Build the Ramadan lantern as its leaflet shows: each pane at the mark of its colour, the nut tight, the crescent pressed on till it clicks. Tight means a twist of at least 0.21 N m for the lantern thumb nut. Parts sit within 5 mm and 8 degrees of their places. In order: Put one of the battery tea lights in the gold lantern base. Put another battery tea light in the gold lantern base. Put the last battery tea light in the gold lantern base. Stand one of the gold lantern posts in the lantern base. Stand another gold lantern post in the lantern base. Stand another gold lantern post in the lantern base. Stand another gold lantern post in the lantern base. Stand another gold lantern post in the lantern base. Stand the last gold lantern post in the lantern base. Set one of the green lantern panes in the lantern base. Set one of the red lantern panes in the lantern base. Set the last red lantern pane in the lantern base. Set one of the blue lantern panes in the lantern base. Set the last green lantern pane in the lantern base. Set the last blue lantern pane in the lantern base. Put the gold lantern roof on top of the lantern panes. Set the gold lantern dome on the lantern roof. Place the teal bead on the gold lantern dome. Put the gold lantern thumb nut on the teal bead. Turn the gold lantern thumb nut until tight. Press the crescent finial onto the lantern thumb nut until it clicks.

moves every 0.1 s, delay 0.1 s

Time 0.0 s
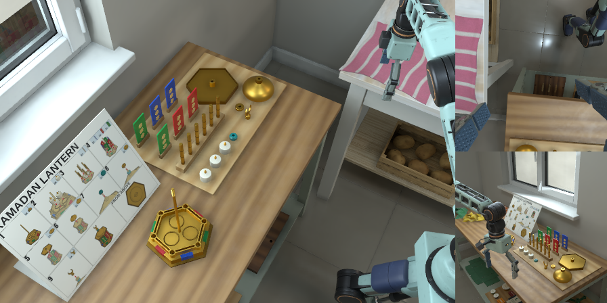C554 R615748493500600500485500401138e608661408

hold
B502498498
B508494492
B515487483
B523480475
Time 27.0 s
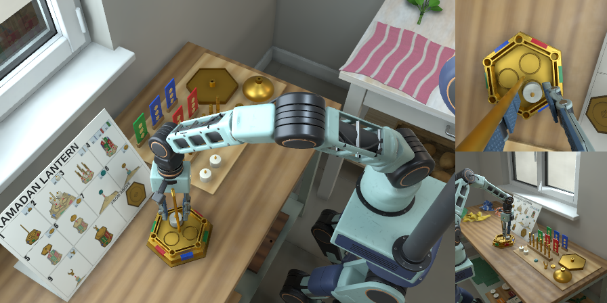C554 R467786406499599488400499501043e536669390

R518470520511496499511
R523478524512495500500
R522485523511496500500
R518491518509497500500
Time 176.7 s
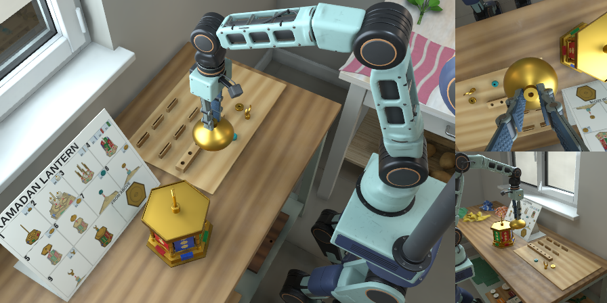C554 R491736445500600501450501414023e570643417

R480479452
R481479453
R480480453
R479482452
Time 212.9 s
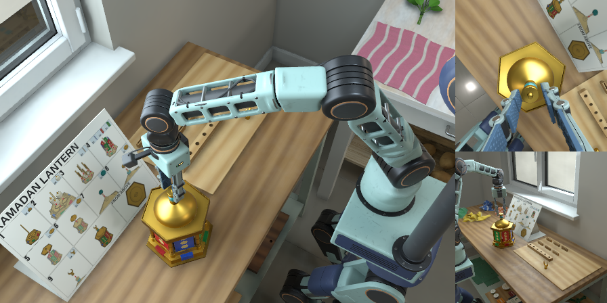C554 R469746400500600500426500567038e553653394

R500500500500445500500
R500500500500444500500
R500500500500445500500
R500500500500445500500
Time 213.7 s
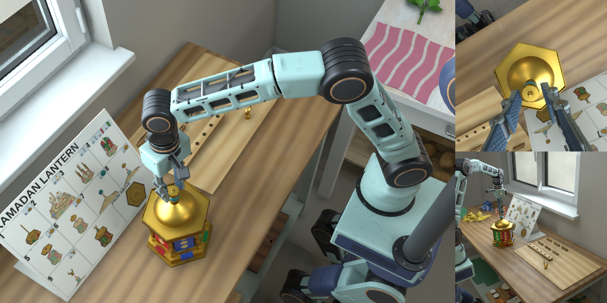C554 R469746400500600500439500420038e553652404

R500500499500444500500
R500500500500444500500
R500500500500444500500e500500507
R500500500500445501500
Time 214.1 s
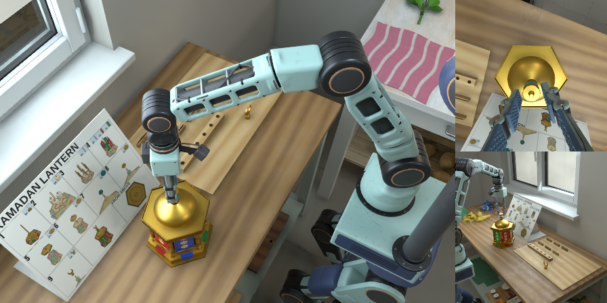C554 R469746400500600500528500404038e552652409

R500500500500444501500
R500500500500445500500
R500500500500445500500
R500500500500445500500
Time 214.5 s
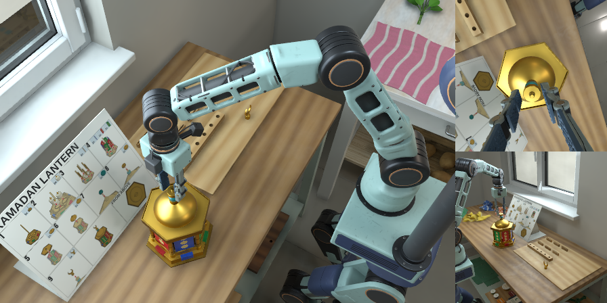C554 R469746400500600500590500457038e552652413

R501500500500445500500
R500500500500444500500
R500500500500448500500
R500500500500467500500
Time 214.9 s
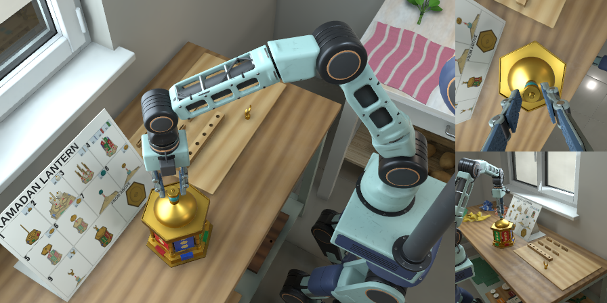C554 R469746400500600500593500536038e551653418

hold
hold
R500500500499500500463
hold
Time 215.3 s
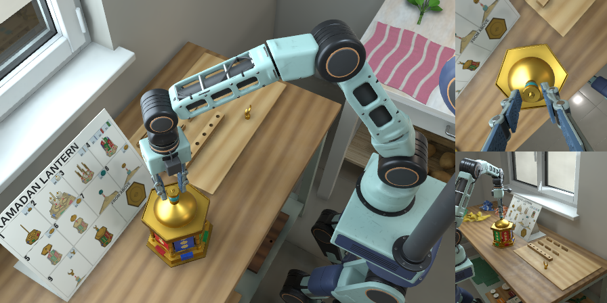C554 R469746400500600500589500545038e551653418

hold
hold
hold
hold
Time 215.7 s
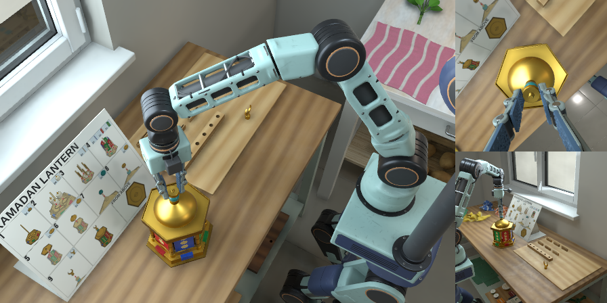C554 R469746400500600500589500545029e551653419

R499500500500504501500
R499500500500522500500
R499500500501540500500
R499500499501549500500
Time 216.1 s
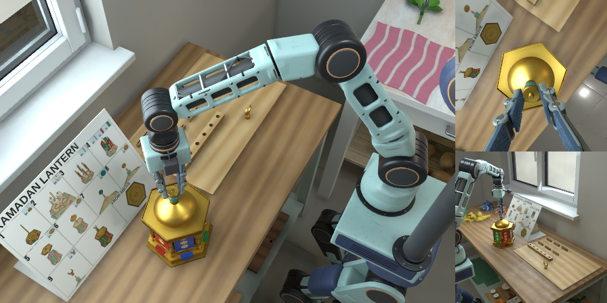C554 R469746400500600500599500516029e552652417

R499500499500552500500
R499500500500553500500
R498500500500552499500
R498500500500552499500
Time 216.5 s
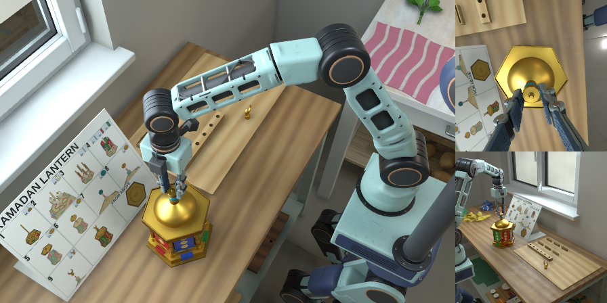C554 R469746400500600500582500443029e552652412

R498500500500552500500
R498500500500552500500
R498500500500552500500
R498500500500553500500
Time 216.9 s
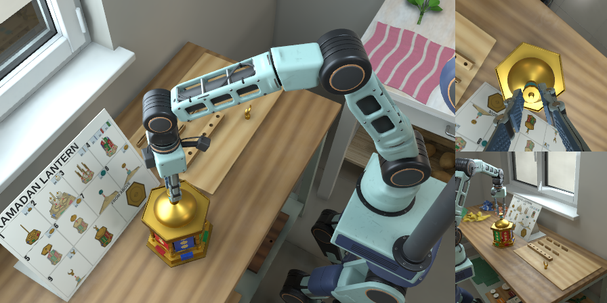C554 R469746400501600500519500402029e552652408

R498500500500552501500
R498500501500551500500
R498500501500552500500
R498501501501552500500
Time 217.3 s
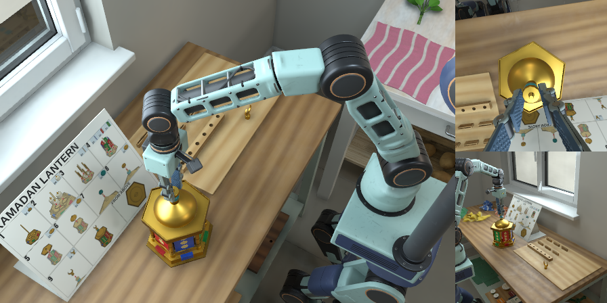C554 R469746400501600500445500417029e553652405

R498501501501552501500
R498500501501551500500
R498500501501552500500e500502486
R498500502501552500500
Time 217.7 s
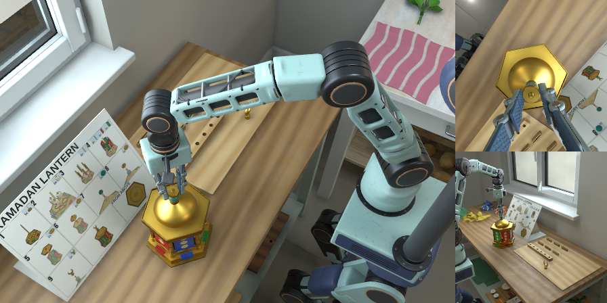C554 R469746400500600500402500478029e553652400

R498500502501552500500
R498500502501552500500
R499500502501552500500
R499500502500552500500
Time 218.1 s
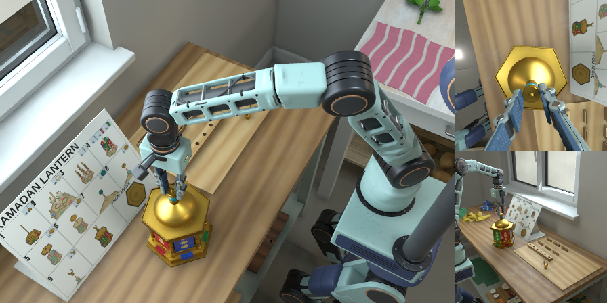C554 R469746400500600500415500552029e553653395

R499500502500552500500
R499500501501552500500
R499500501501548500500
R499500501500530500500
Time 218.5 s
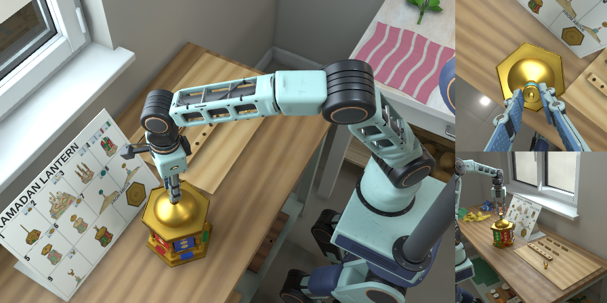C554 R469746400500600500466500594029e553653392

R499500501500511500500
hold
hold
R499500501500499500510
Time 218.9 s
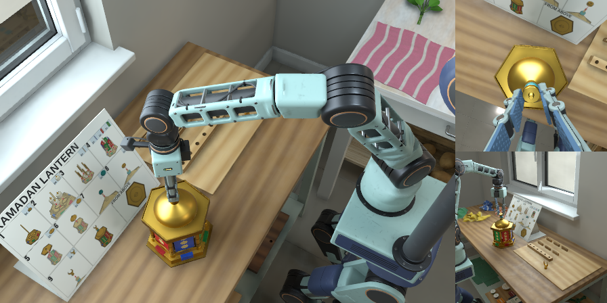C554 R469746400500600500484500599029e553654390

R499500501500499500508
hold
hold
R501501500500496500500
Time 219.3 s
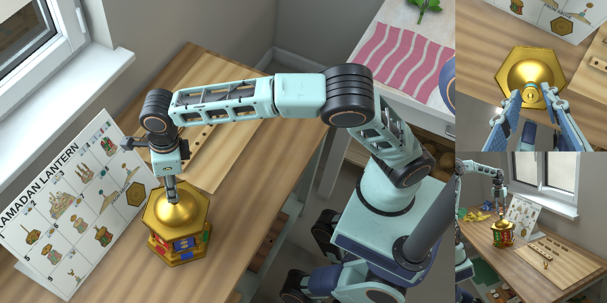C554 R469746400500600500483500599037e553654390

R501501500500479500500
R500500500500460500500
R500499500500450500500
R500499500500448500500
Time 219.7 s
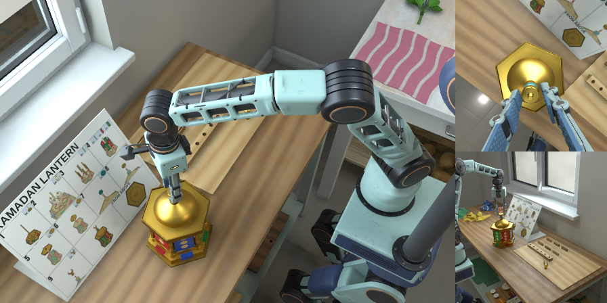C554 R469746400500600500438500579037e553653394

R500500500500448500500
R500500500500448500500
R500500500500448500500
R500500500500449500500
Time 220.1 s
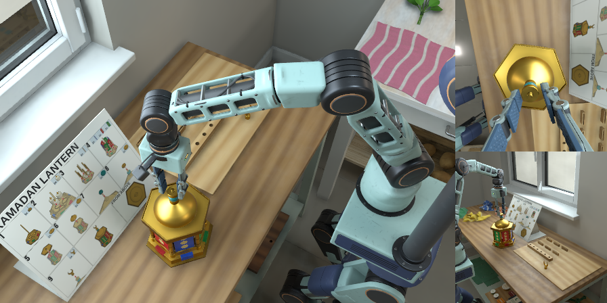C554 R469746400500600501402500522037e553652397

R500500500499449500500
R500500500499448500500
R500500500500448500500
R500500499500449500500
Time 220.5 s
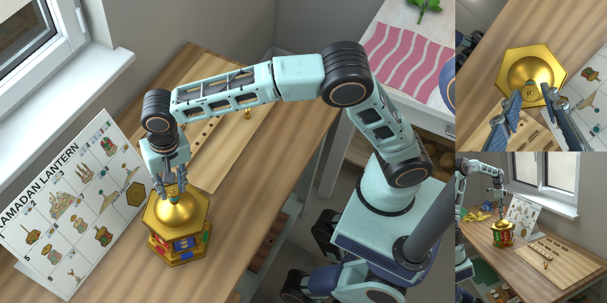C554 R469746400500600500415500448037e553652402

R500500500500448500500
R500500501500448500500
R500500500499449500500
R500500499499450500500
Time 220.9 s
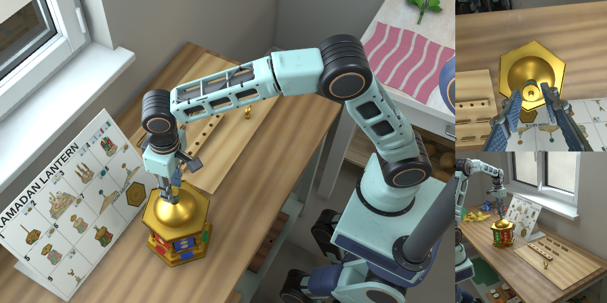C554 R469746400500600500475500403037e552652406

R500500500500449501500e500500506
R500500500500448501500
R501500500500448500500
R500500501500449500500
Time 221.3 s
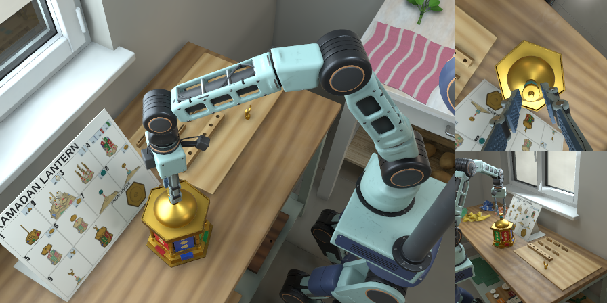C554 R469746400500600500558500418037e552652410

R500500500500449500500
R500500500500449500500
R500500500500448501500
R500500500500449501500
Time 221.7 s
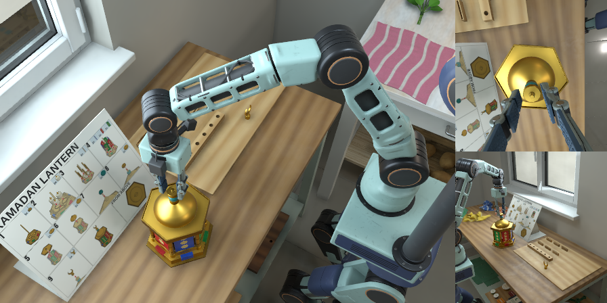C554 R469746400500600500596500473037e552652413

R500500500500449500500
R500500500500452500500
R500500500500470500500
R500500500500489500500
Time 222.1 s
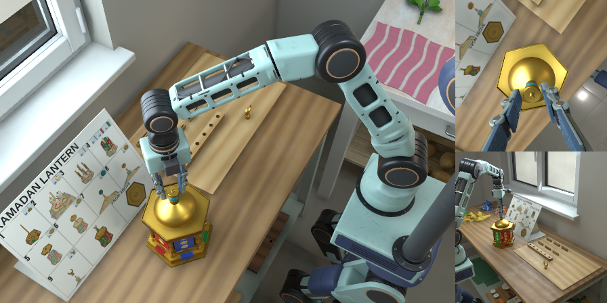C554 R469746400500600500590500544037e551653418

hold
R500500500500500500463
hold
hold
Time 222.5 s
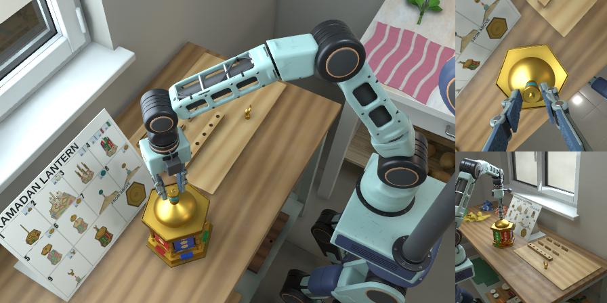C554 R469746400500600500589500546030e551653418

hold
hold
hold
R499500499500504500500
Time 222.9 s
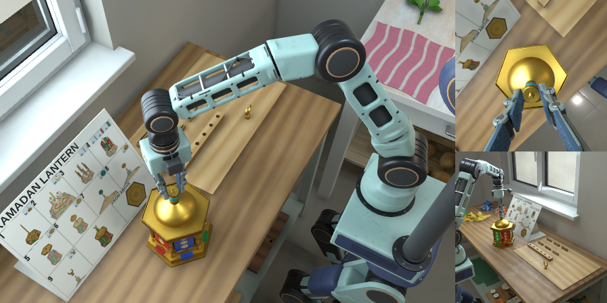C554 R469746400500600500589500546029e551653418

R499500499500522500500
R499500499500541500500
R499500499500549500500
R499500499500552500500
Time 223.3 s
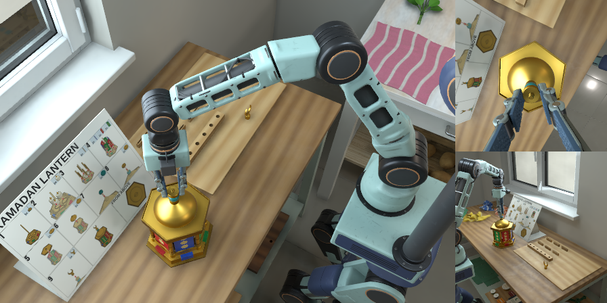C554 R469746400500600500600500498029e552652416

R499500499500553500500
R498500499500552500500
R498500499500552500500
R498500500500552500500
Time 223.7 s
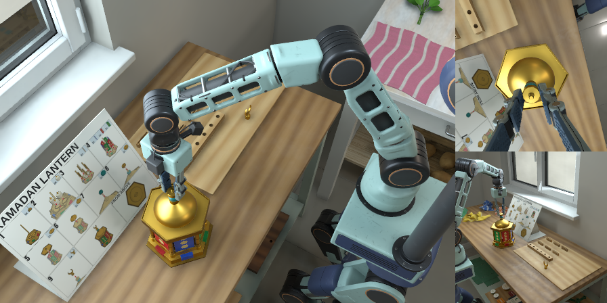C554 R469746400500600500570500429029e553652411

R498500500500552500500
R498500500500552500500
R498500500499553500500
R497500500500553500500
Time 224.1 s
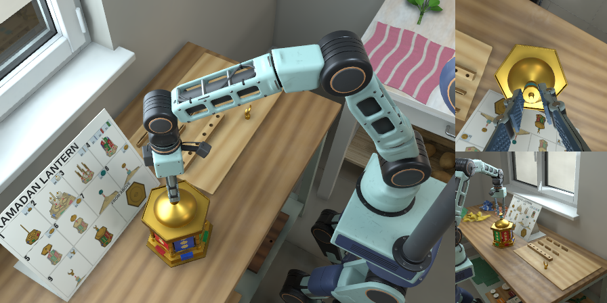C554 R470746400500600500501500400029e553652407

R497500501500552500500
R498500501500552501500
R498500501500552501500
R498500501500553500500
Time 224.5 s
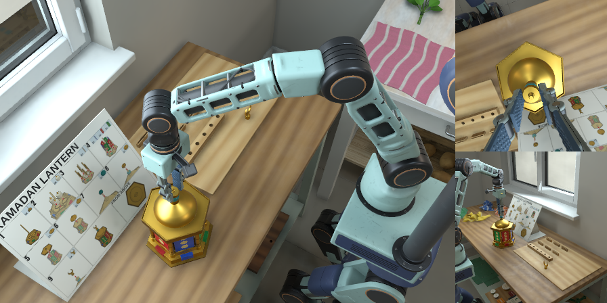C554 R469746400500600500438500421029e553652405

R498500501500552500500
R498500501501553500500e500501486
R498501502501553500500
R498500502501552500500
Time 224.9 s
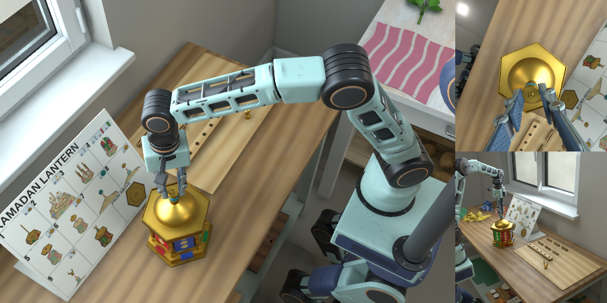C554 R469746400500600499401500487029e553652400

R498500502501552500500
R499500502501553500500
R499500502501553500500
R499500502501552500500
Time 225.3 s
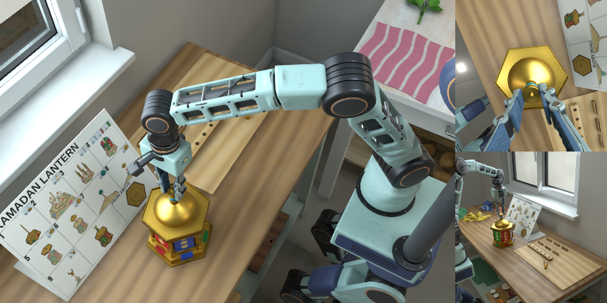C554 R469746400500600500420500560029e553652396

R499500502500552500500
R499500502500549500500
R499500501500531500500
R499500501500511499500
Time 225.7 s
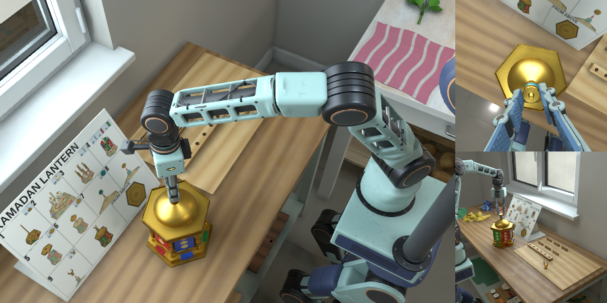C554 R469746400500600500481500598029e553653391

hold
R499500501500501500500
hold
hold
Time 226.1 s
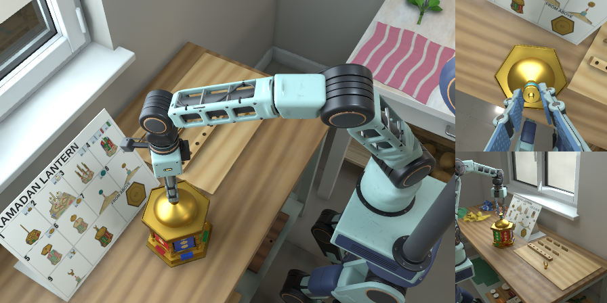C554 R469746400500600500483500598029e553654390

R499500501500500500510
R499500501500500500508
hold
hold
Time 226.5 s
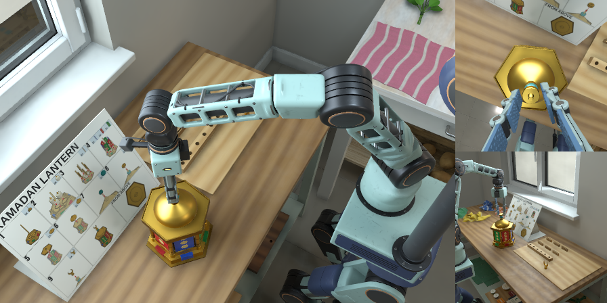C554 R469746400500600500483500598037e552654390

R501500500500496500500
R501500500500478501500
R500500500500460501500
R500500500500450500500
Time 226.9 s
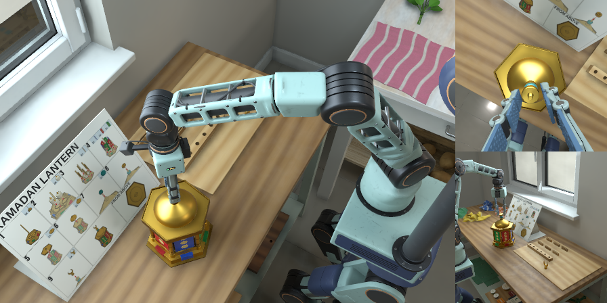C554 R469746400500600500453500588037e553653392

R499500500500449500500
R500500500500449500500
R500500500500448500500
R500500500500448500500
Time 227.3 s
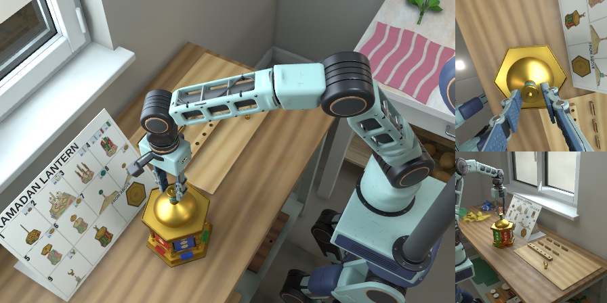C554 R469746400500600500405500531037e553652397

R500500500500448500500
R501500500500449500500
R500500500500449500500
R500500500500449500500
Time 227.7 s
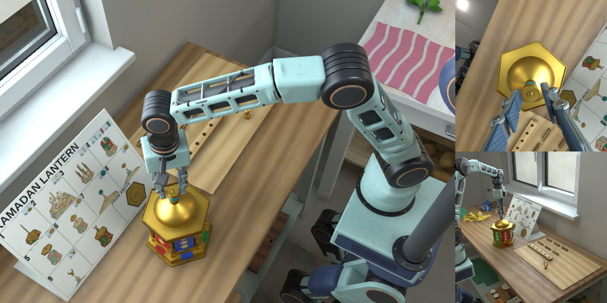C554 R469746400500600501410500456037e553652401

R500500500499449500500
R500500500499448500500
R500500500500449500500
R500500499500449500500
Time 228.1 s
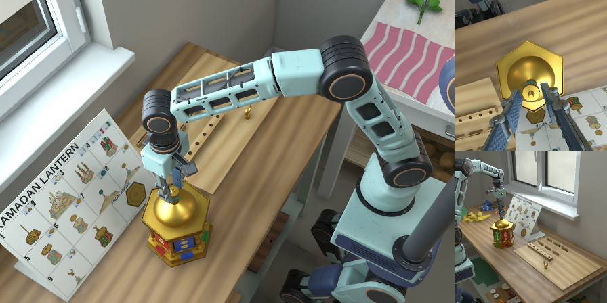C554 R469746400500600500466500406037e552652406

R500500500500449500500e500500506
R500500501500450500500
R500500500500449500500
R500500499500449500500
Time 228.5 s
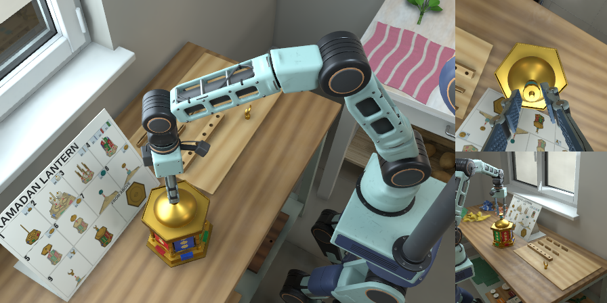C554 R469746400500600500541500409037e552652409

R500500500500449501500
R500500500500448501500
R500500500500449500500
R500500500500449500500
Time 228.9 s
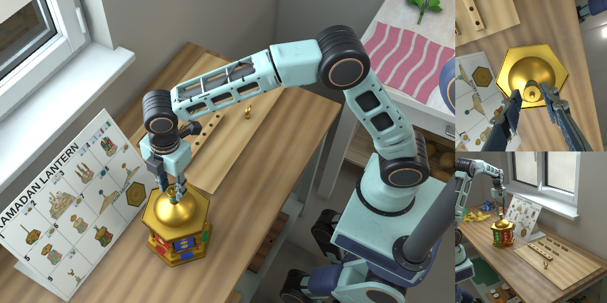C554 R469746400500600500593500463037e552652413

R500500500500449500500
R501500500500450500500
R500500500500452500500
R500500500500470500500
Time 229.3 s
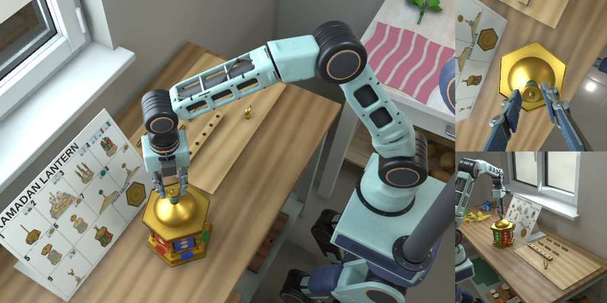C554 R469746400500600501593500537037e551653418

hold
hold
R500500500500500500463
hold
